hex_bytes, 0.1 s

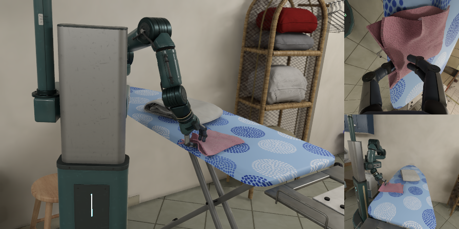R 123 456 1191, 44 82 37, 62 -57 53, 20, tips 0 -17 120, 10 17 121, -10 17 121. Camera 1385, 2 29 96, 100 -6 0

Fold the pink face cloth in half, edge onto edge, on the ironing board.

802807800800800800B018007F1805800812802800813802
